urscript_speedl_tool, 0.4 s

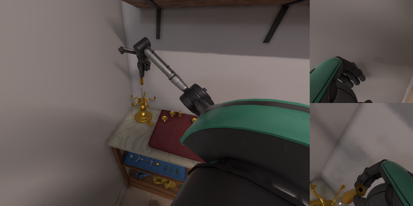R -82 241 656, -4 99 10, -1 -10 99, 10, tips 15 35 124, 24 62 125, 7 58 124, -10 43 56, -22 42 51. L -346 615 -73, -1 100 -5, 68 -3 -73, 39, tips 15 -20 124, 21 -74 125, 4 -74 126, -12 -75 122, -28 -76 109. Base. Head -46 34. Camera 602, 1 57 82, 100 -2 0

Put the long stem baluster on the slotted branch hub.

speedl(in_tool([0.005, -0.013, 0.021, -0.01, -0.04, 0.00]), a=5) # right
rq_move(255) # right
set_thumb([0.000, 0.000, 0.000]) # right
set_index([0.000, 0.000, 0.000]) # right
set_middle([0.000, 0.000, 0.000]) # right
set_ring([0.000, 0.000, 0.000]) # right
set_little([0.000, 0.000, 0.000]) # right
speedl(in_tool([0.000, 0.000, 0.000, 0.00, 0.00, 0.00]), a=5) # left
rq_move(152) # left
set_thumb([0.000, 0.000, 0.000]) # left
set_index([0.000, 0.000, 0.000]) # left
set_middle([0.000, 0.000, 0.000]) # left
set_ring([0.000, 0.000, 0.000]) # left
set_little([0.000, 0.000, 0.000]) # left
set_base([0.000, 0.000, 0.000])
set_head([0.00, 0.00])
